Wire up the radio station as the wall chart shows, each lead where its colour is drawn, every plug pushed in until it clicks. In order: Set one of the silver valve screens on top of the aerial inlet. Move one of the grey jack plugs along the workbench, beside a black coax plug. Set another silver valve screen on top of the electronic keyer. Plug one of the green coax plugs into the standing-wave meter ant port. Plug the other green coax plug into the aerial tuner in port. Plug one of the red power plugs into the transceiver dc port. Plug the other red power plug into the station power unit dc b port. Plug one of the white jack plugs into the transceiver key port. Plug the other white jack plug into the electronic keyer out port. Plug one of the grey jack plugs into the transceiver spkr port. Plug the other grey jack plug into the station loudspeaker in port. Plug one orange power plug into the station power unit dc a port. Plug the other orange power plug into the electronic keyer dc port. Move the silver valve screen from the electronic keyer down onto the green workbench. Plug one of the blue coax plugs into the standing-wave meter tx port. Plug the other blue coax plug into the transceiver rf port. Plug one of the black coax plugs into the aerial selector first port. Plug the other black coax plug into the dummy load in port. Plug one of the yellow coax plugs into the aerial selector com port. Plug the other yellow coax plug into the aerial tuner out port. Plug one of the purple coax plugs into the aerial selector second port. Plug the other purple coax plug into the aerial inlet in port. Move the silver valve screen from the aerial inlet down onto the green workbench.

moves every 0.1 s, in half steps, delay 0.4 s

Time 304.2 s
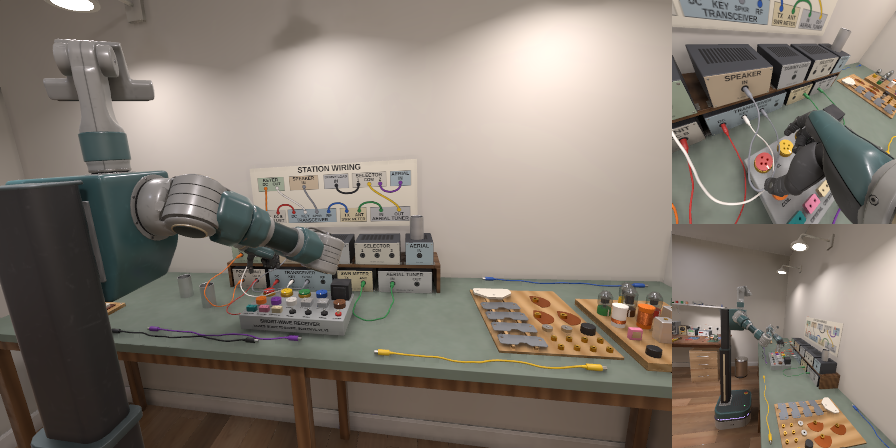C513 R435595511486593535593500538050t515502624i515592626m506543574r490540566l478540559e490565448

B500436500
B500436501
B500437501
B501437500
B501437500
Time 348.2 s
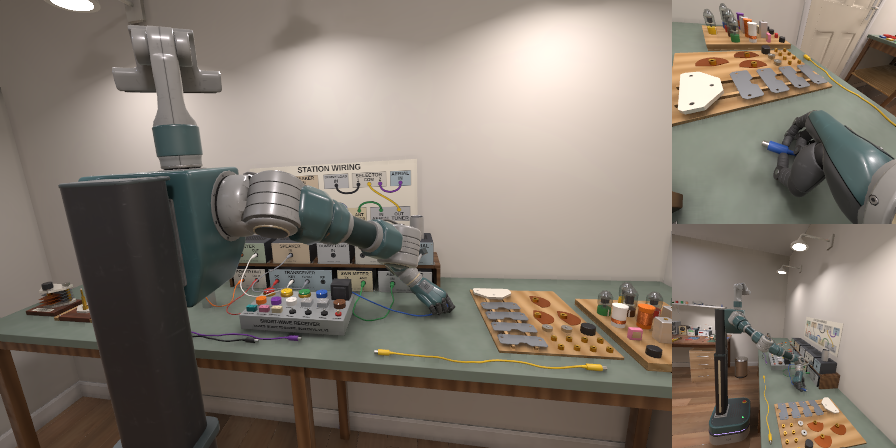C513 R582638497538589524554499416001t518534605i518558608m507543566r491540559l479540553e534559434

R449418514505466504500m500501499
R437416516504456506500t502513493i503486491r499502499
R430416518504448506500t503516492i504484490e539456450
R426418518504444506500t503518490i504482488e534452459
R425420520502444507500t503521488i505480486r500501500
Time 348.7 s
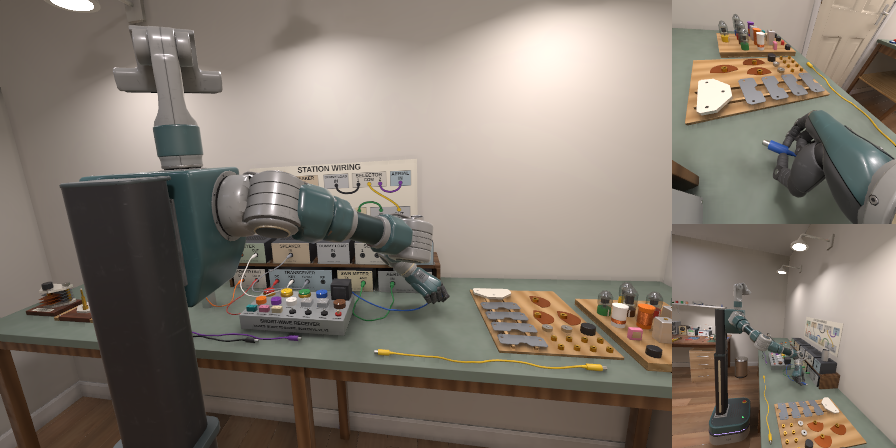C513 R574624499533589531565502424002t518534605i518558608m506544563r490541556l478542551e542553427

R422420521502444507500t503523486i505478484
R420422523502448507500t503522486
R420424523502452507500t503518490i504482488r500501499
R419424525499458508500t503517491
R417426524499466508500t502513494i503486492m500501499l500501499
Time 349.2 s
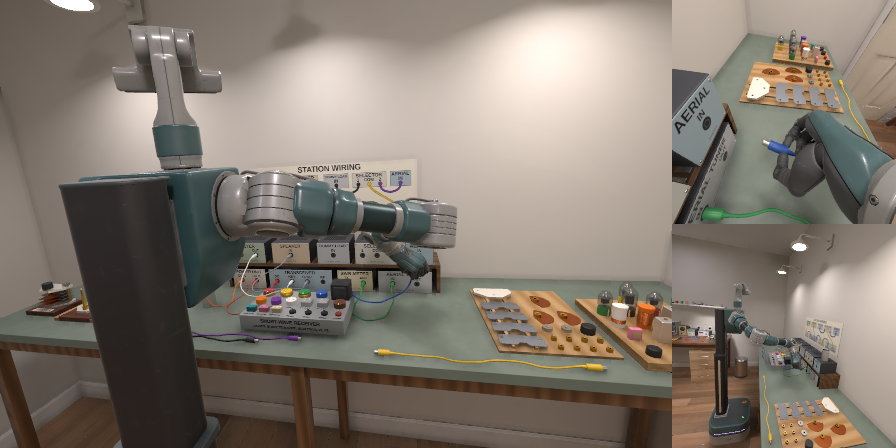C513 R557605504512589543591507458001t518535605i518558607m506545563r490543556l478542551e549543417

R415426523499474508500t502510495i502489493
R415428525500480506500e492480533
R415428525500488506500t502510495l500499500
R413430524500494506500
R410432526500498506500
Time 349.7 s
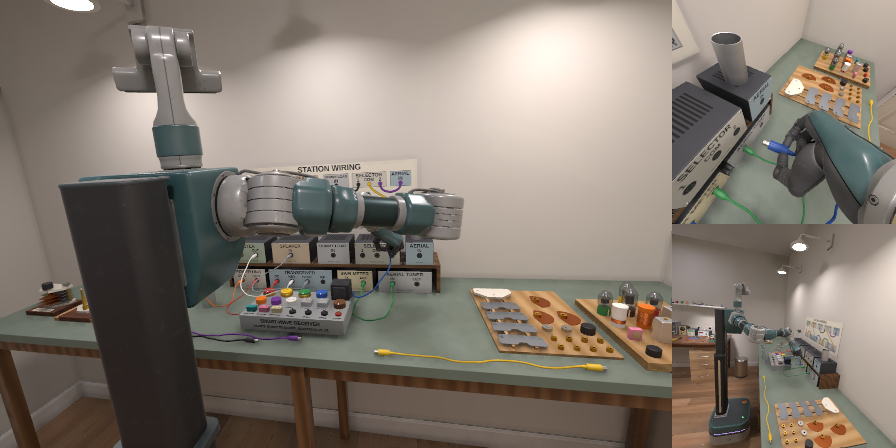C513 R536586510490589544599514494002t518535605i518558608m506545562r490544555l478542550e551538415

R410434526500500506500
R408436527502500507500e464484566
R408438527504500508500e460480564
R406440526504500506500e453478568
R403444527502500505500e446476570
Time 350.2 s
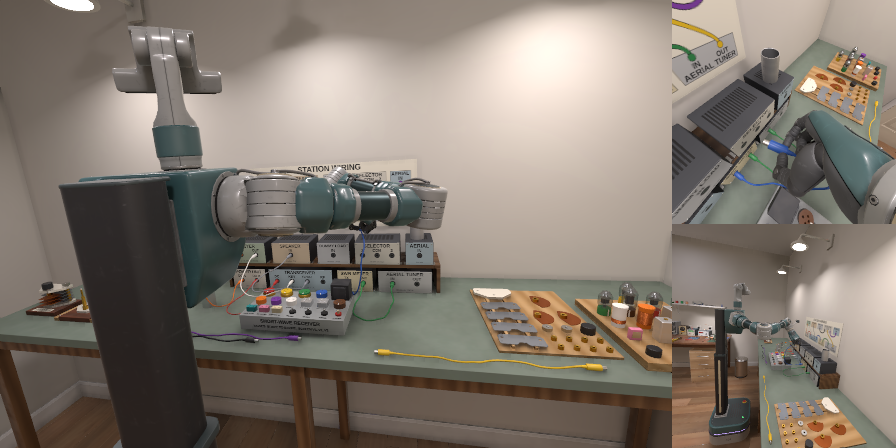C513 R514568517482589543598519502002t519534605i518558607m506546562r490544555l478542550e546534428

R403450529500500506500e439468570
R399454532500500506500e437468565
R398464532501500504500e429476564
R395476533501500504500e426484561
R403504534500500506500
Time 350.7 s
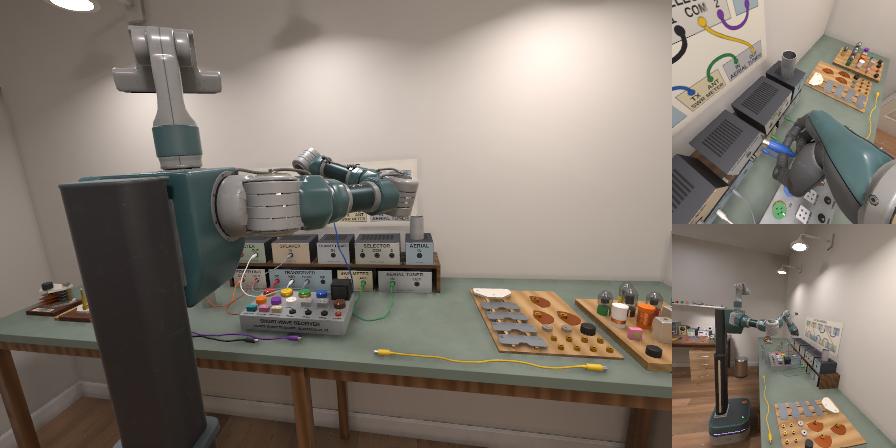C513 R490553524477587545597525502002t519534605i518558607m506546562r490544555l478542550e535529446

R417538532502500507500t502511495i503487492m500499501r500500501l501500501
R445572525500500506500t501514493i503485490
R476594513496498505500t501511495i503487492
R505606504494498504500t501510495i502488493e507548492
R520608498494498504500
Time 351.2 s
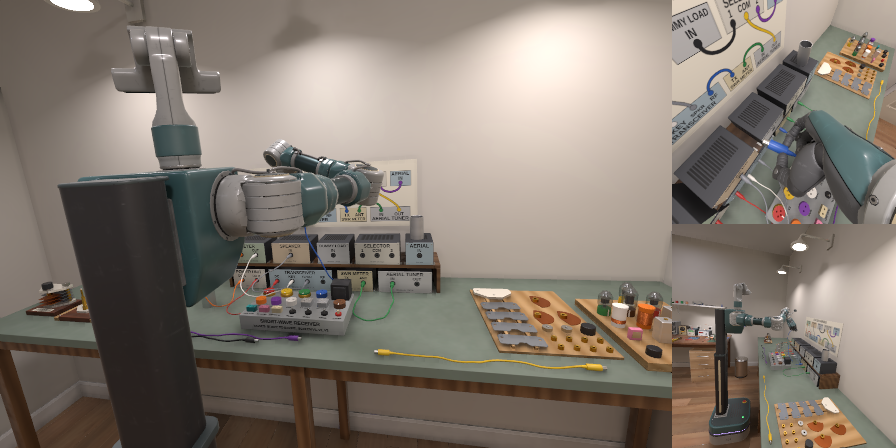C513 R465549533473586544595530502002t519534605i518558607m506546562r490544555l478542550e517523462

R527608495498502506500t502511495i503487493
R528608493501510504500r500500499
R530606494501520504500t501510496i502488493
R529606495501528504500e499550485
R527606495501528504500e496546486
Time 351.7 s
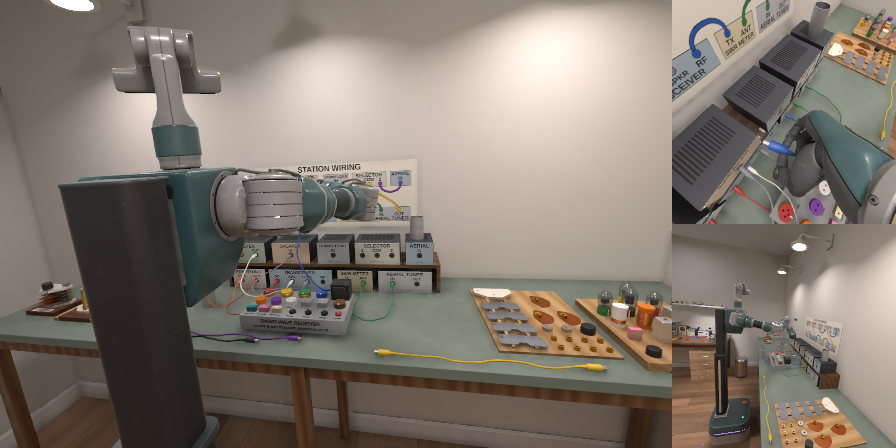C513 R464577536468586541594534501002t518534605i518558607m506545562r490544556l478542551e515538461

R525606494501526504500e492548487
R521602495501518504500e492548487
R516592497501510503500t501512494i503487493e492540487
R511576500t501514493i503486492
R506558500499500502500
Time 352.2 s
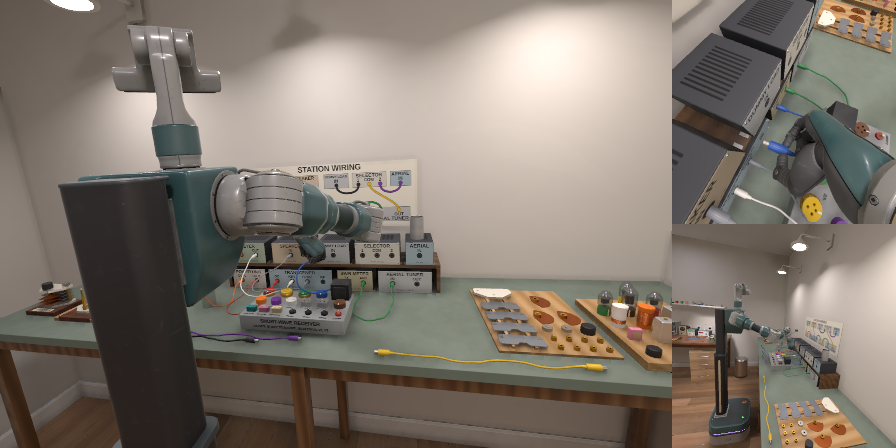C513 R471602535473584546591538483002t518534606i518558608m506545563r490543556l478542551e516549457

R501540498499498502500t501512494i503487493
hold
hold
R498496499
R498498499
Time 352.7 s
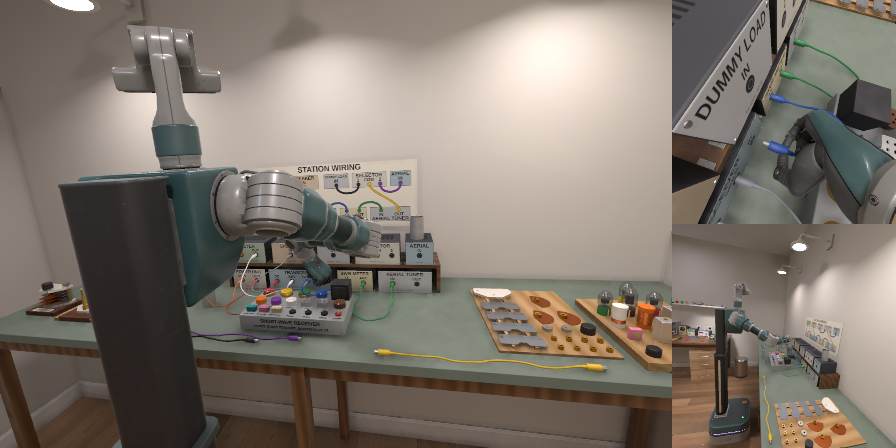C513 R475622535474584548589540477002t518534606i518558608m506545563r490543556l478542551e514558454

hold
hold
R500516506510498497500
R501530515518494496500
R502534520518494496500t502514493i503486492e491536484
R502522520514496496500e486536486
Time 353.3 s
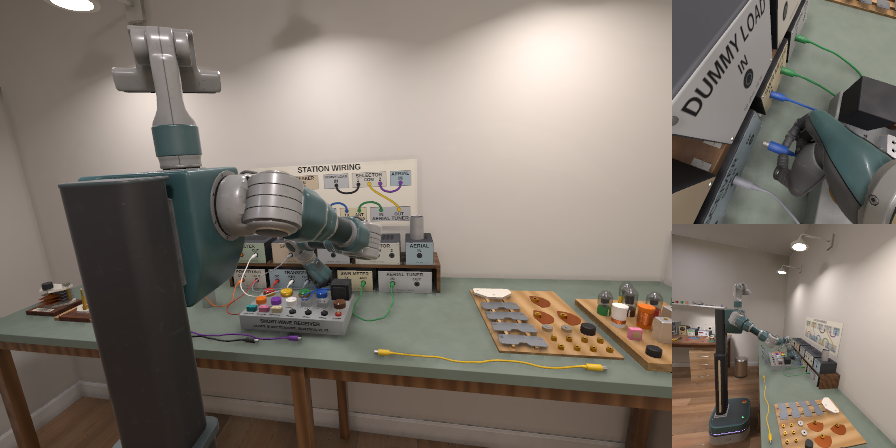C513 R474623535474584548589540478002t518534606i518558608m506545563r490543556l478542551e514559454

R501512515t502512494i503487493e484530490
R500502513e487516495
R501498509
R500498506t501513494
R499498508
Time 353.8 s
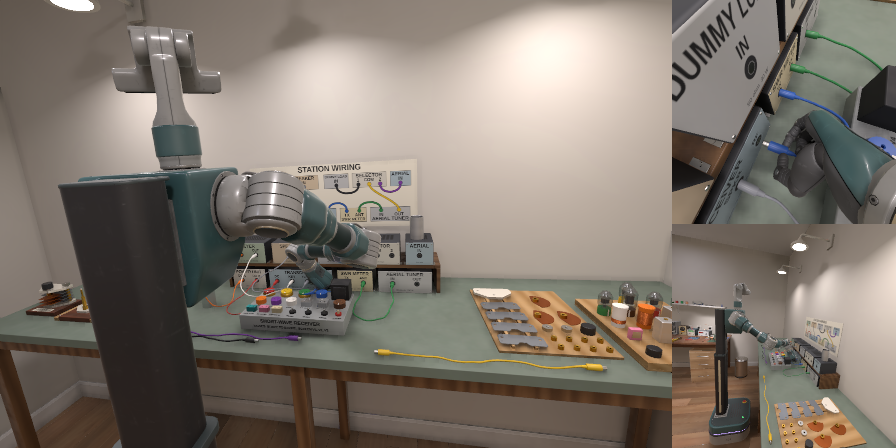C513 R475629539474579556590540485002t517534606i518558608m506545563r490543556l478542551e512565451

R499496510t502515492i503484490
Rt503518490i504482488
R497494508502500501500t504520489i504480487
Rt504522487i504478484
Rt505524485i505476482
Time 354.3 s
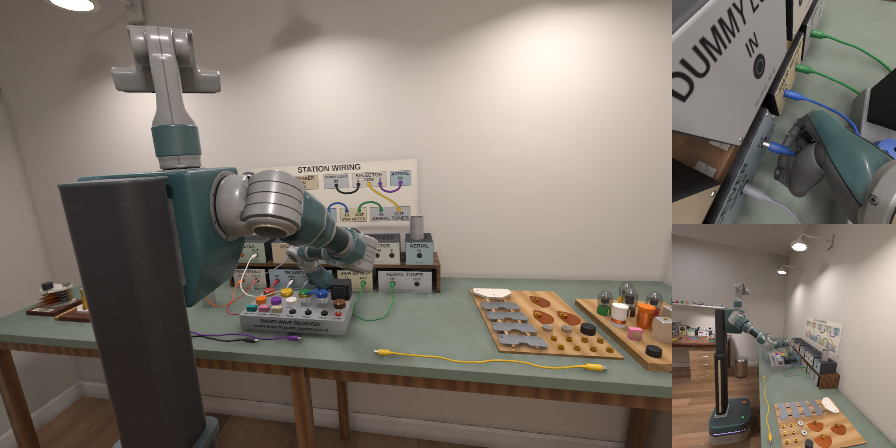C513 R476630542474579556591540486002t516534606i518558608m506545563r490543556l478542551e510567451

R498496506t506525484i506475481
R496496499
R496498492
R499500491
R500504494t504524485i505476483
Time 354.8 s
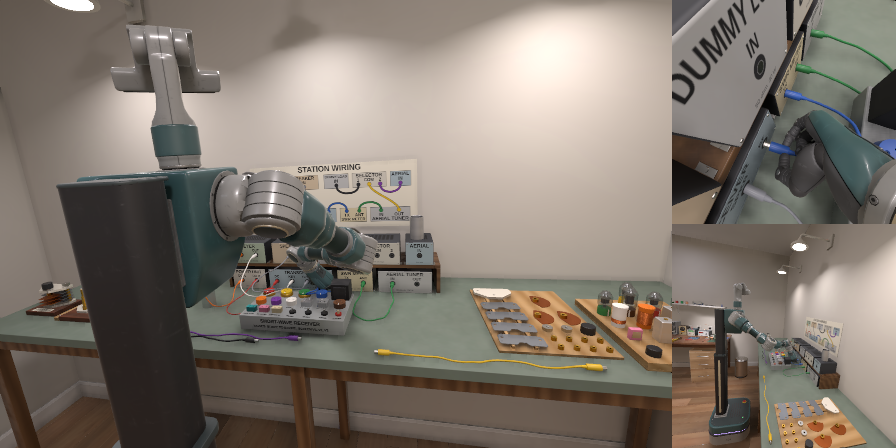C513 R476630542474578557590540486001t516535605i519558608m506545563r490543556l478542551e510567451

R498502499t503520488i504479486m500501499l500501499
R498500506t503516492i504483490m500501498r499501498
R499496508t502512494i502486492
R499494510m500500501r499500500
Rt503515492i503484490r500499501
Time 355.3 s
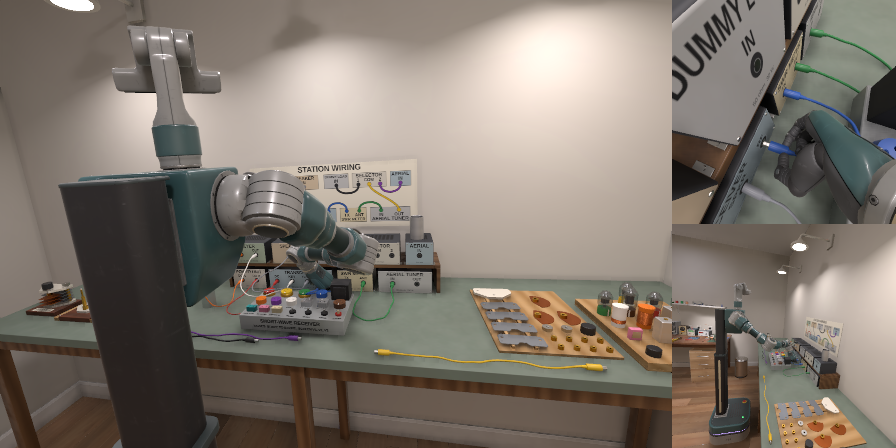C513 R476630541474578557590540486001t517535606i519558608m506545562r490543556l478542551e510568451

Rt504518490i502481488l500499501
Rt504520488i502479486
Rt505522486i504477484
Rt506524484i506476482l501500500
Rt506525484i506475481
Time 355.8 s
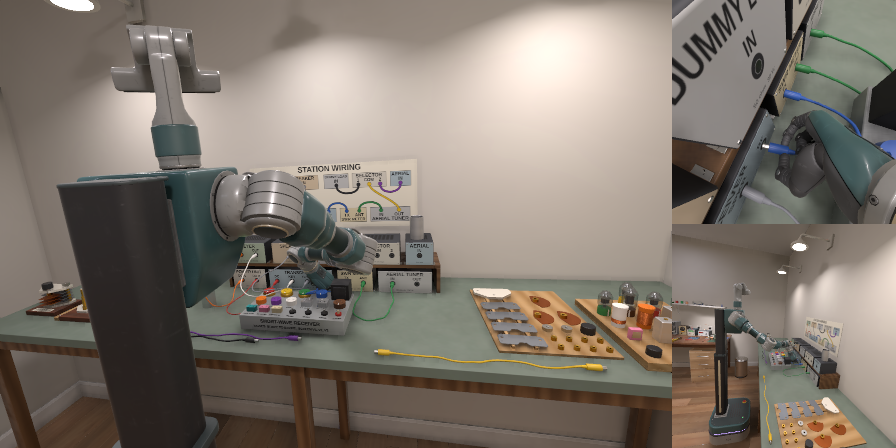C513 R476630542474578557590540485002t515535605i521558608m506545562r489544555l478543550e509568451

R496498499
R497498490500500500500t506525483
R498498489496500501500
R500498489489500500500t505524484i505476482
R499496496487500502500t505520488i505479486m500500499r500501499
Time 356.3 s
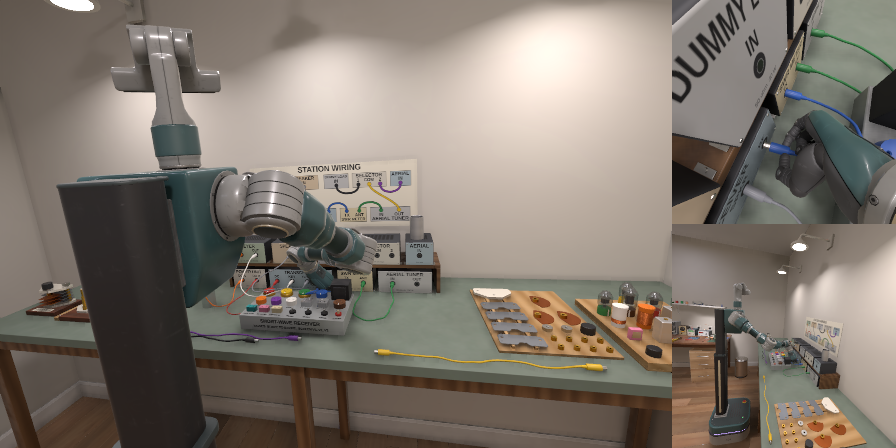C513 R476630542474578557590540486001t515535605i518558608m506546562r490543556l478542551e509568451

R497496501486500504500t504516491i504483489m500500498r500501498l500501499
R498496506t503512494i502486492r500501499
R499496508m500499500
R499496508i502486492m500500501r500500501l501499501
R499494510t503514493i499485491
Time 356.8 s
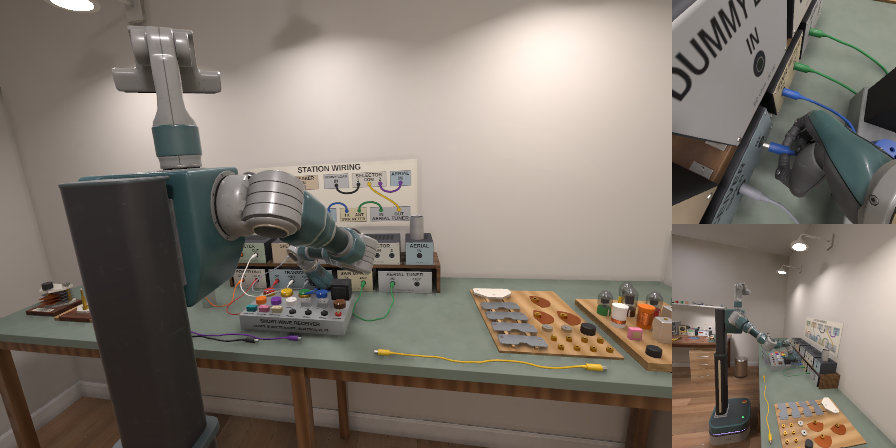C513 R476630541473581552590540484001t516535606i519558608m506546562r490543555l478542551e509567452

R499496510t504517491i500483489m500500501
Rt505519489i503481487
Rt506522487i504479485
Rt507524485i505477483
R499498504500502500500t507526482i506475481
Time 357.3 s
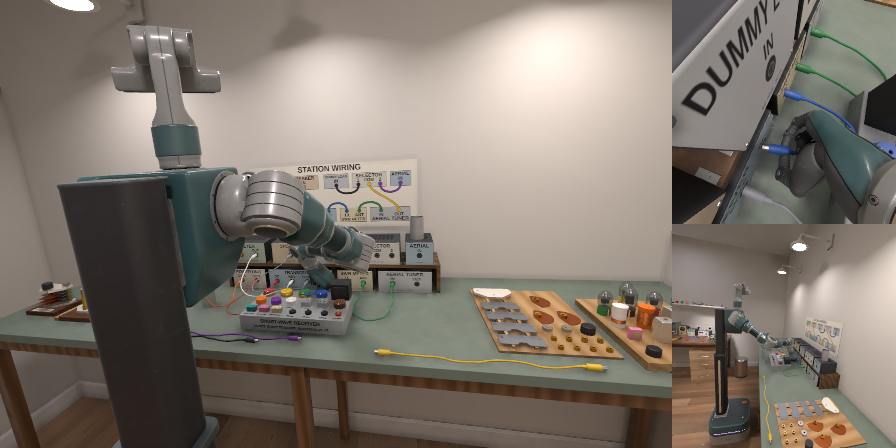C513 R476630542472583549590541482002t514535606i520558608m506545562r490544555l478542551e508566453

R494496492496510499500
R493496478492518499500e494496506
R490496473489522500500t507524484i505476483
R493494476491522501500t506520488i504480487m500501499r500500499l500501499
R495496485494516500500t505516491i503483490m500501498r500501498
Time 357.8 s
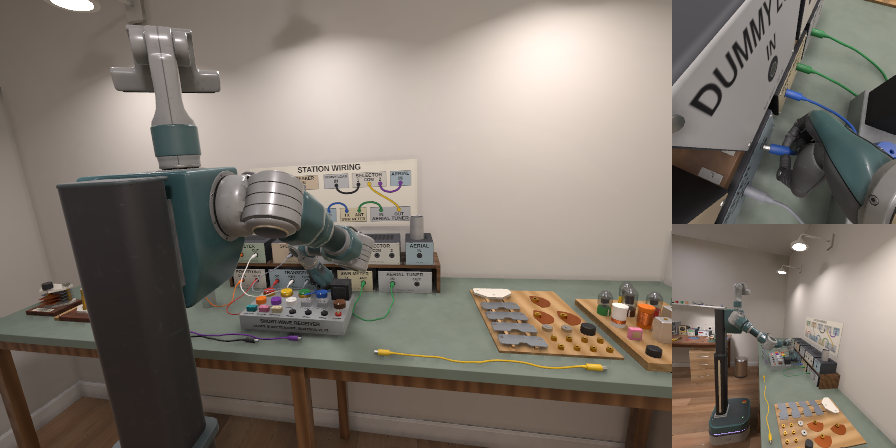C513 R476630542473583549589541481001t514535606i518557608m506545562r490544556l478542551e507566453

Rt504513493i502486492m500501499r500500499
Rt504513493
Rm500499501l500499501
hold
hold
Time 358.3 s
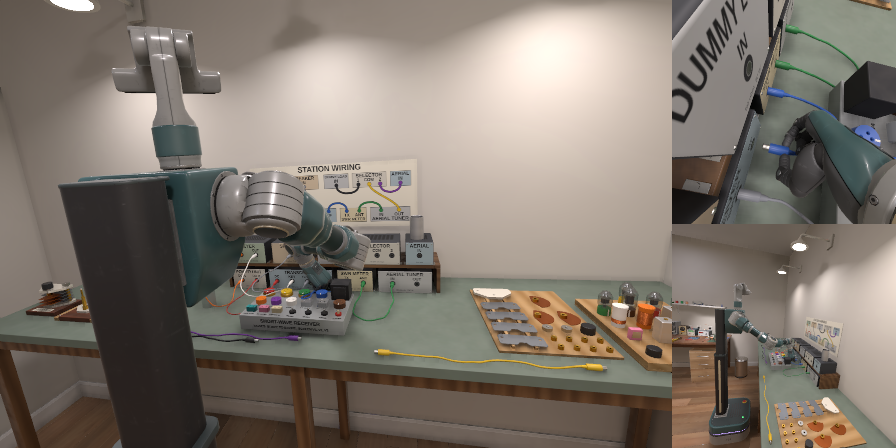C513 R475629537480586547585539464002t515535606i519557608m506546561r490544555l478543550e505566455

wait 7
R496500499
Rm500500501r500500501
hold
hold
R502502507499500502500
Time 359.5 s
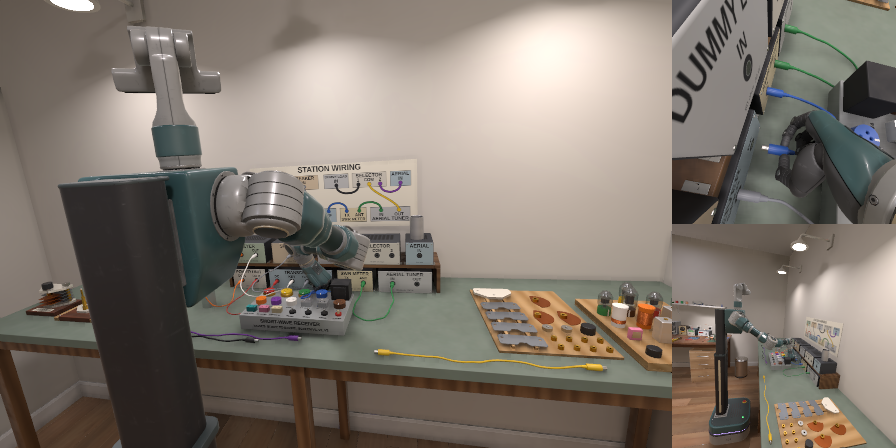C513 R475629537481586547585539464002t515534606i521557608m506545562r490544555l478542550e505566455

R505502515497500503500
R505500517
R502498511
R499498508
R500498506
R499498508
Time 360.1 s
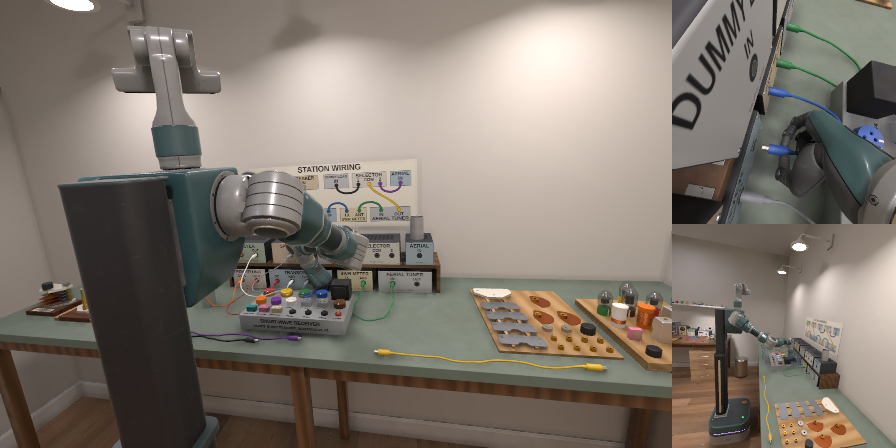C513 R476630539480587546584539463002t515534606i521557608m506545563r490544556l478542551e504566456

R499496508
Rt504515492i500485491l501500500
Rt505517490i501483489
R499498504t506520488i502481487
Rt506522486i504479485
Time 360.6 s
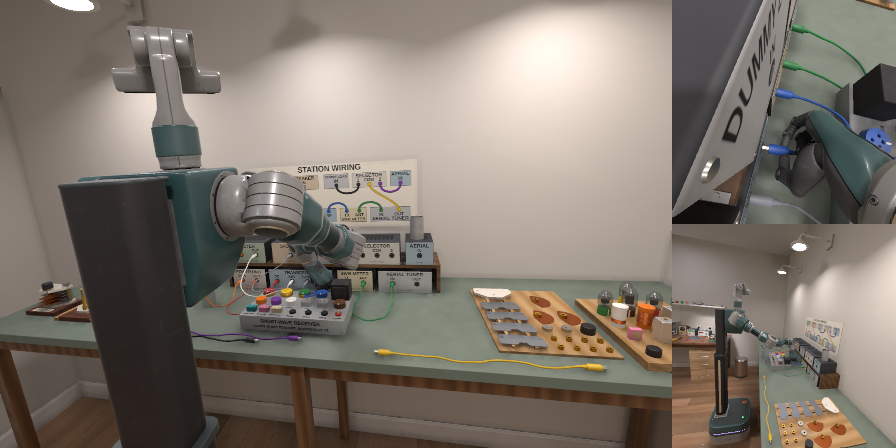C513 R476630542479587545584539463002t515534606i521557608m506545563r490544556l478542551e502565457

R499498502500498500500t507526482i506475481
R499498502500484500500t507528480i506474479
R501498503500472500500
R500498506500476500500
R497496508i506473479
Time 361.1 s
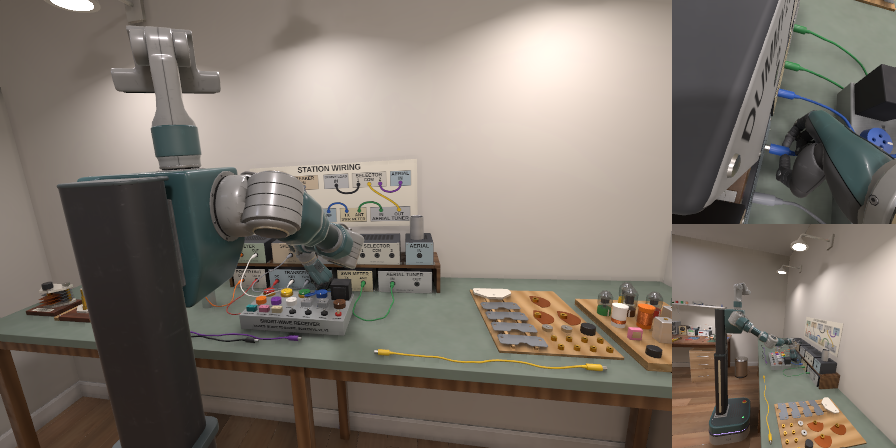C513 R476629542479587545584539463001t514535606i518557608m506545563r490544556l478542551e501565458

R494496511
R493494513
R495494515
R494494517
R495494520
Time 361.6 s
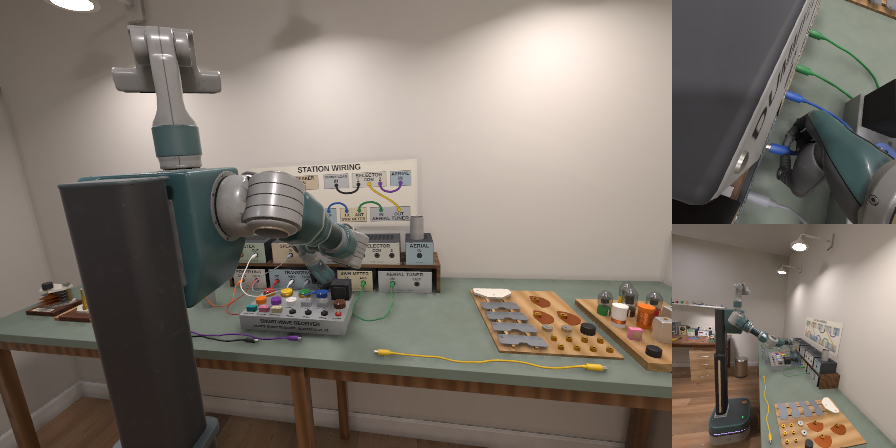C513 R477629543473587542589539475001t514536606i519558608m506545563r490544556l478542551e504564457

R495492520
R495492520
hold
hold
R497498503t507520487i505477485
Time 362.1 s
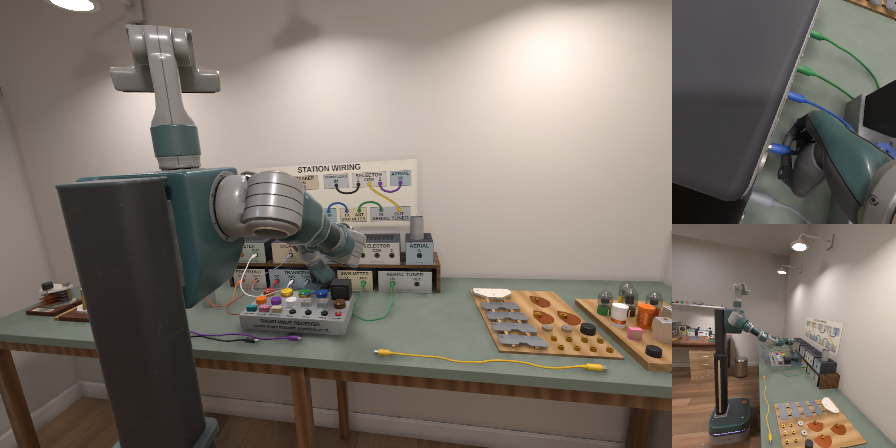C513 R477629544473587541589539475000t513537605i518559608m506545563r490544556l478542551e502564458

R497500497t502507496i501491496
R497502497t499500500i500500501
Rt499499500i500501500
R496500499t500499500i500501500
Rt500498499i500501499
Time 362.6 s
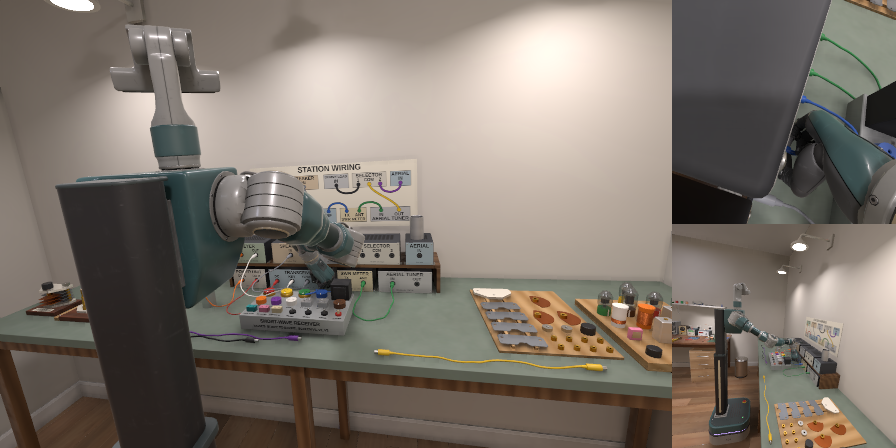C513 R477629544473587542589539475000t513537605i518559608m506545563r490544556l478542551e502564458

Rt501494501i500505499m500499502r500499501l500499501
Rt503491502i499507499m500499506r500500503
Rt504494501m500498507r500499504l500498505
Rt503498500i499502500m500499507r500496505l500499504
Ri500499500m500500506r500498506l501498504e501492503
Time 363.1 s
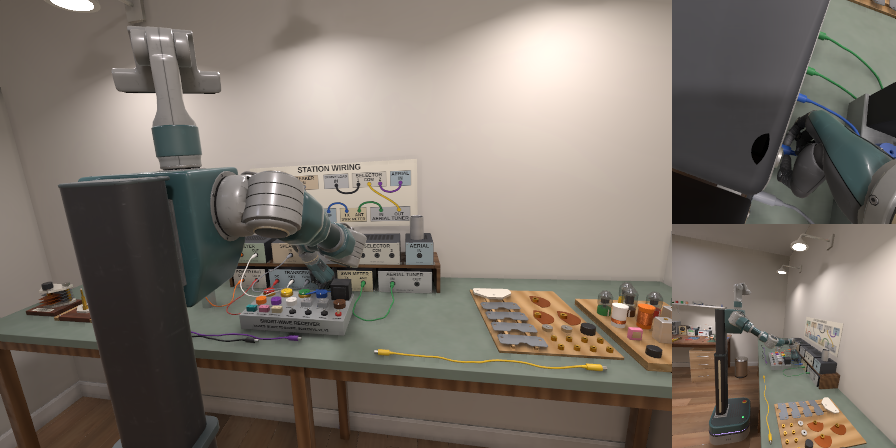C513 R476629545473587542589539476004t512534605i518562609m506545563r490544556l478542551e503564457

R499498496t501501500r500500504l501499504
Rr500501503l501499504
Rr500500502l500500502
Rl500500501
hold
